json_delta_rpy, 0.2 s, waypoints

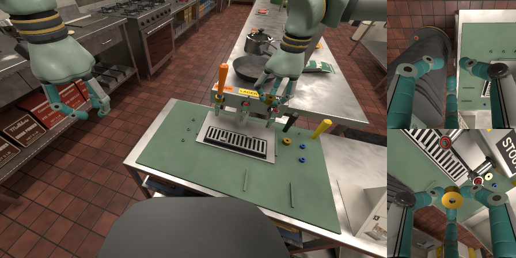R 509 -243 1079, 0 0 -100, -6 -100 0, 27, tips 0 -21 146, 20 11 146, -19 11 146. L 375 229 1146, 0 0 -100, 98 17 0, 28, tips 0 22 147, 19 -11 146, -19 -11 146. Base. Head 0 48. Camera 104 0 1382, 67 0 -74, 0 -100 0

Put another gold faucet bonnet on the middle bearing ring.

{"right": {"position": {"x": 49.9, "y": 40.1, "z": 10.0}, "rotation": {"roll": 0.5, "pitch": 0.0, "yaw": 15.5}, "grip": 0.09, "thumb": {"thumb_x": 0.0, "thumb_y": 8.6, "thumb_z": -3.8}, "index": {"index_x": -11.9, "index_y": -6.7, "index_z": -5.7}, "middle": {"middle_x": 12.7, "middle_y": -6.8, "middle_z": -5.9}}, "left": {"rotation": {"roll": -0.1, "pitch": -0.1, "yaw": -0.2}, "thumb": {"thumb_x": 0.0, "thumb_y": 0.1, "thumb_z": 0.0}, "index": {"index_x": -0.7, "index_y": 0.5, "index_z": 0.0}, "middle": {"middle_x": -0.1, "middle_y": -0.1, "middle_z": 0.0}}, "head": {"pan": 0.2, "tilt": -0.1}}
